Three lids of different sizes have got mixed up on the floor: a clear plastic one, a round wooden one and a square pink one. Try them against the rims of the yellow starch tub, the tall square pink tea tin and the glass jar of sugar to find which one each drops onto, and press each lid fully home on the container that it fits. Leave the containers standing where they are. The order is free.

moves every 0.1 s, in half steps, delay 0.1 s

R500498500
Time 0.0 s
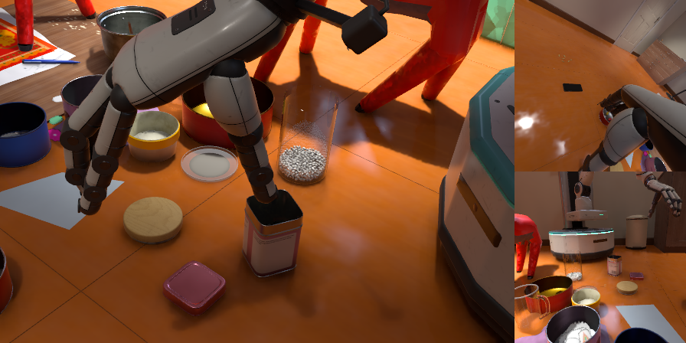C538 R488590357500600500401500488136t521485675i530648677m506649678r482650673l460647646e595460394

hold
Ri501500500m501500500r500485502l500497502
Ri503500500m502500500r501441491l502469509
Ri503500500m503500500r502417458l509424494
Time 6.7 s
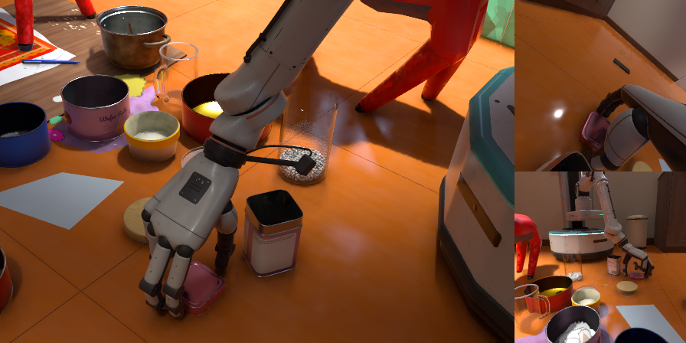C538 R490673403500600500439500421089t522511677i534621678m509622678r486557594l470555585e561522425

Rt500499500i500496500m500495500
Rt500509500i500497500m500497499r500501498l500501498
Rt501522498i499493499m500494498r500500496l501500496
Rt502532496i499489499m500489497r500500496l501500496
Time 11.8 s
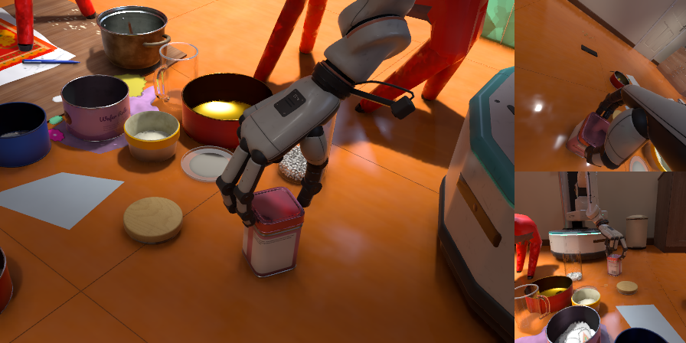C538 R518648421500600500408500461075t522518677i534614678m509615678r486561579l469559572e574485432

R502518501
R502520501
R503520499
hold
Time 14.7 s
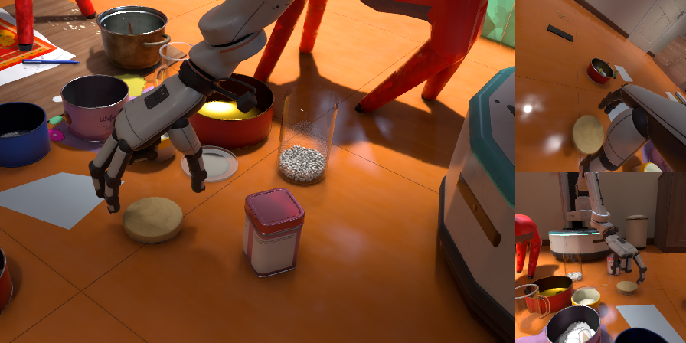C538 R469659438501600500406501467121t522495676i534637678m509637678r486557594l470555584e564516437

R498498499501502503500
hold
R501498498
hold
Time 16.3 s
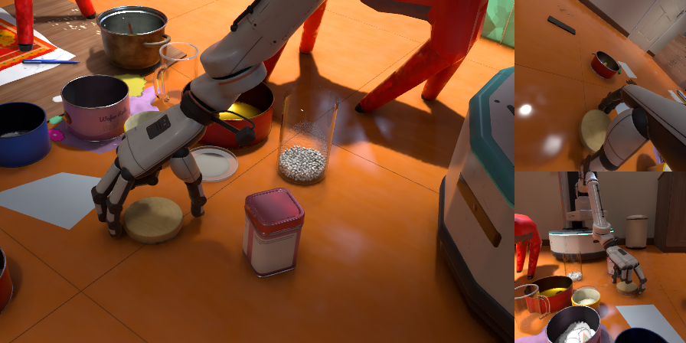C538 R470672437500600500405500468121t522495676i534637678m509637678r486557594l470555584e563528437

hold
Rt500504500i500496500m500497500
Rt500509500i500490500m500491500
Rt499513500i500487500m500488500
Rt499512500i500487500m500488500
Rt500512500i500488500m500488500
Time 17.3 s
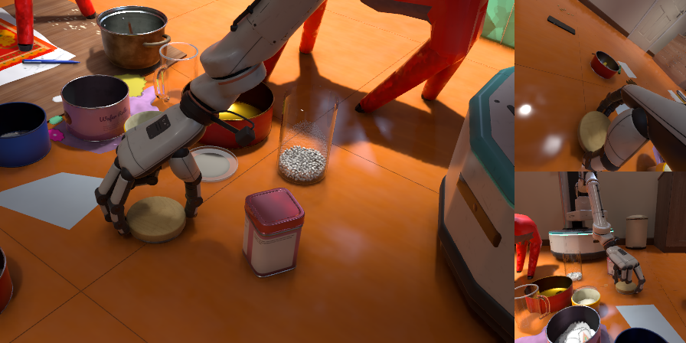C538 R469672437500600500405500468094t522508676i534622678m509624678r486557593l470555584e563528437

Rt501530498r500500496l501501496
Rt501531497i499483499m500484498r500500496l501501496
Rr500500496
Rr500501496l500501497
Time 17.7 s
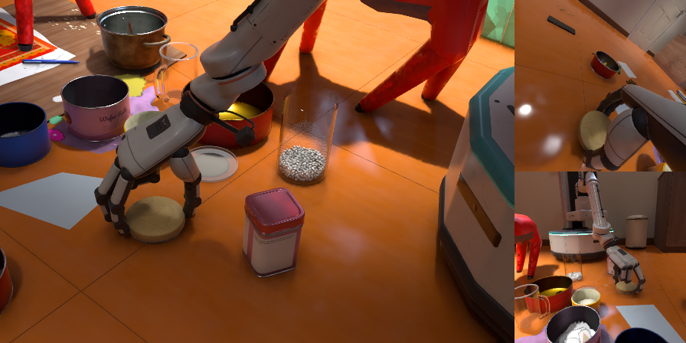C538 R470672437500600500405500468091t521510677i534622678m509624678r486557588l470557579e563528437

Rr500501496l500501497
hold
Rr499501497l500501497
hold
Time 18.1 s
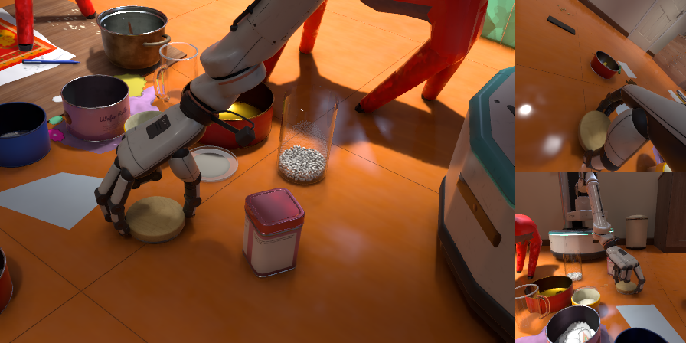C538 R469672437500600500405500468091t521510677i534622678m509623678r486558583l470558575e563528437

hold
R500494500r500502498l500501499
R502476501
R504454502
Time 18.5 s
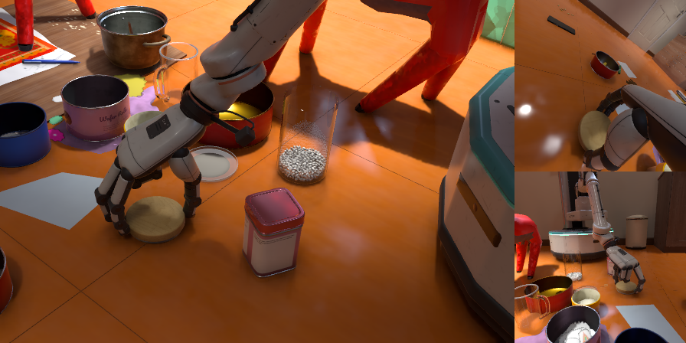C538 R470671437500600500405500468091t521510677i534622678m509623678r486559581l469559573e563528437

R512436508t502531497i498483499r499502499
R522426513500504500500
R530412520
R538404523499504497500
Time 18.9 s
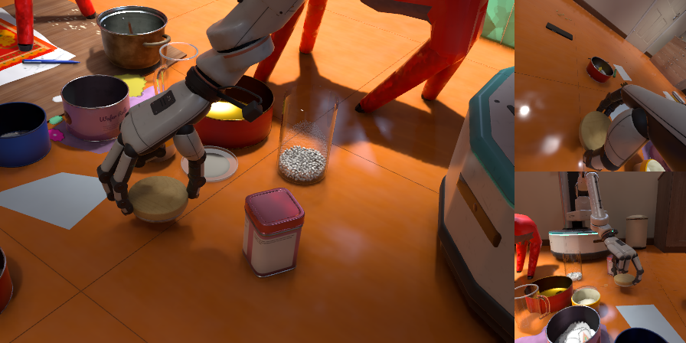C538 R472659439499600500405499469090t521510677i534621678m509623678r485561579l469560572e565514438

R540402527499506497500
R542402528499506497500
R549406531499506497500
R560414537499506497500
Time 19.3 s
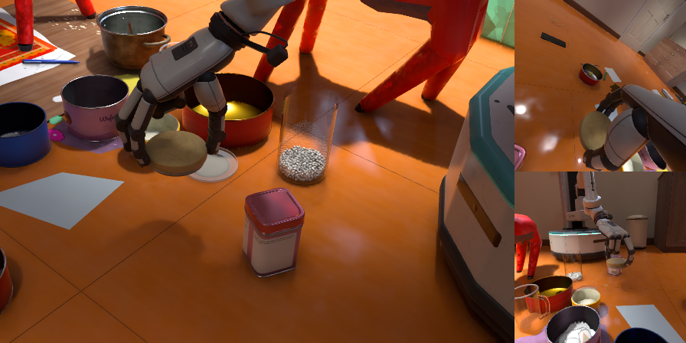C538 R479638445498600500404499473090t521510677i534621678m509623678r485561579l469560572e571493440

R572432545500506496500
R579450553500506496500
R587468559499506497500
R592484562499506497500
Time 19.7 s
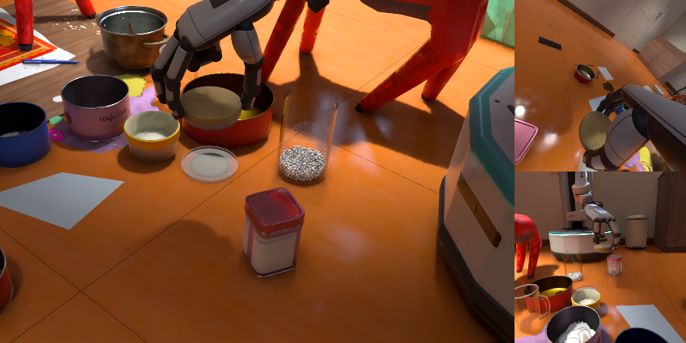C538 R493623455499600501402499478090t521510677i534621678m509623678r485561579l469560572e582476443

R594496563499506497500
R592502562500506496500
R593506564500506496500
R593508564499506497500
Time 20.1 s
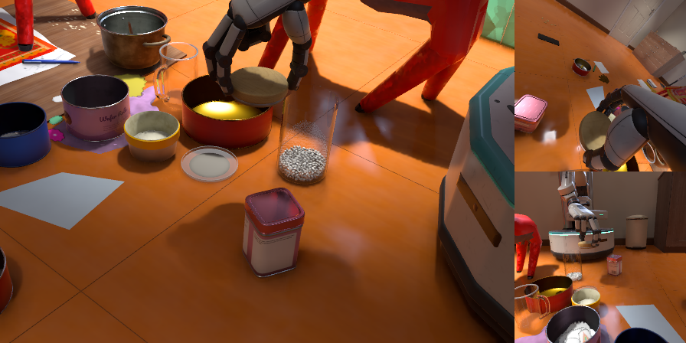C538 R513621468499600500402499483090t521510677i534621678m509623678r485561579l469560572e592469450

R587508559
R579508553501504498500
R560508541
R542506528500504496500
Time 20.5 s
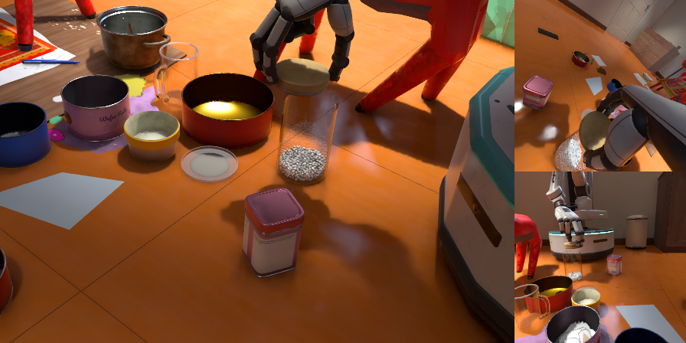C538 R531623481499600500401498486090t521510677i534621678m509623678r485561579l469560572e600467459

R521502515
R507500504501500498500
hold
hold
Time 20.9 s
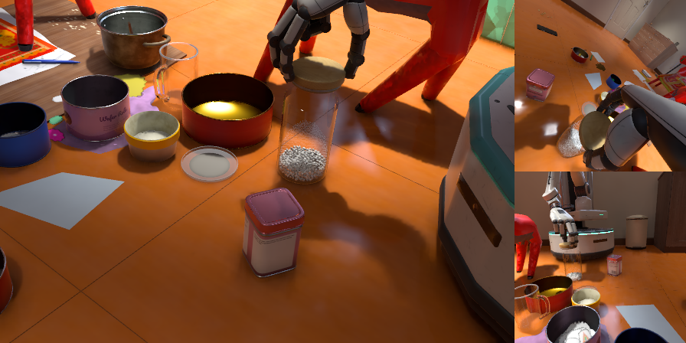C538 R537624484500600500401500488090t521510677i534621678m509623678r485561579l469560572e603467461

R500498500
hold
hold
R496508494
R493518487
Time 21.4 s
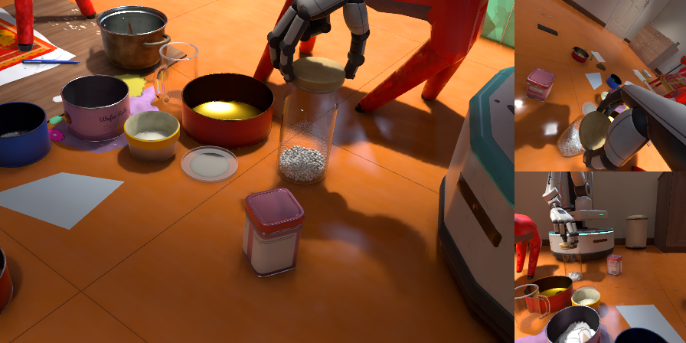C538 R537624484500600500401500488090t521510677i534621678m509623678r485561579l469560572e603467461

R494524486
R495524488
R496522494
R501520498
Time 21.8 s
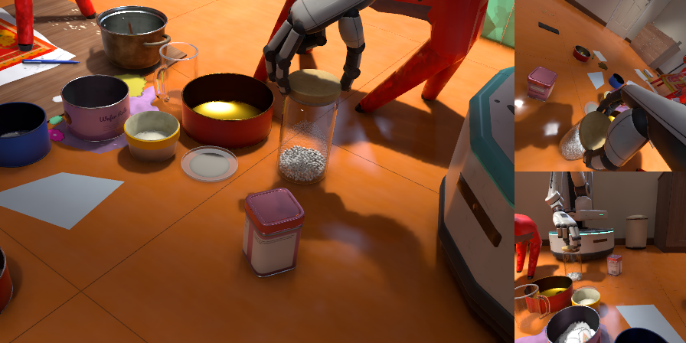C538 R535629482500600500401500488090t522510677i534621678m509623678r485561579l469560572e599470462

R502518501
R500516500
R500514500
R500514500
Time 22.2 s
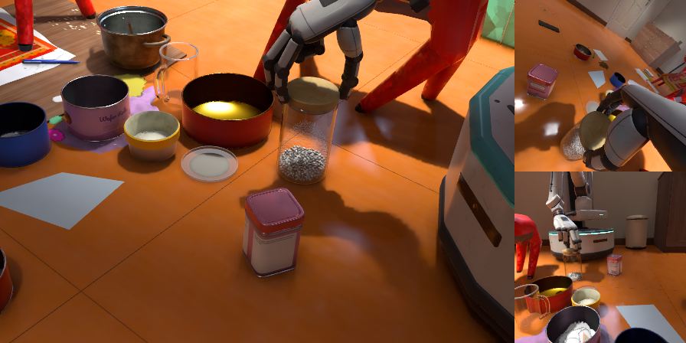C538 R535633482500600500401500487090t522510676i534621678m509623677r485561579l469560572e597474463

R502518501
R502522501
hold
R503518499
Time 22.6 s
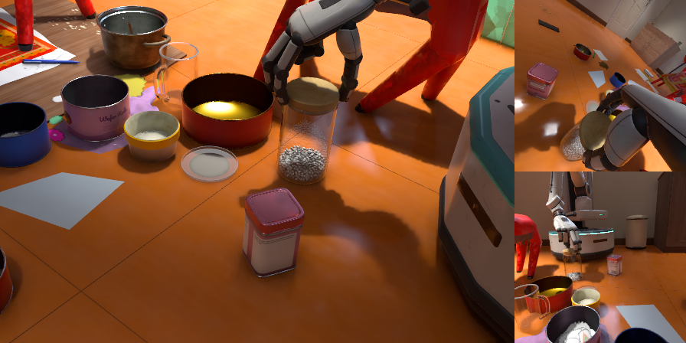C538 R535634482500600500401500487090t523510676i534620678m509622677r485561579l469560572e597475464

hold
hold
R503506499t500516500i499493500m500493500
R503500499t500501500i500500501m500499500
R503498499t500499500i500501500m500501500
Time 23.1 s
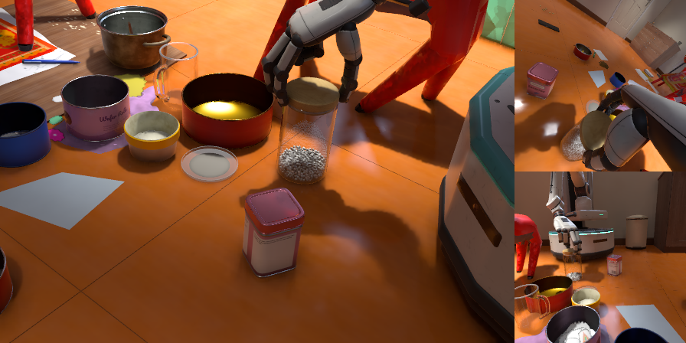C538 R535634482500600500401500487091t523509676i534620678m509623677r485561579l469560572e597475464

Rt500498500i500501500m500501500
Rt500498500i500501500m500501500
R502496501t500498500i500502500m500502500
R500478500t500493500i499510500m500508500r500498505l501498504
R498456499t499489500i499517499m500515500l500498504
R492438498505500503500t499490500i499513500m500512500r500497509l501497508
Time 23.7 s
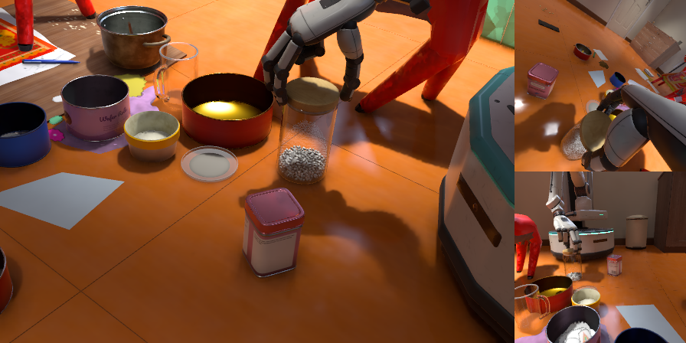C538 R535633482500600500401500488101t523505676i534626678m509628677r485560580l469559573e598473463

R483434498510498503500i500505500m500505500r500499506l500499505
R464434496518496504500r500500505l500500504
R444438492523496507500r500500503l501500502
R424460491527496509500r500500503l501500502
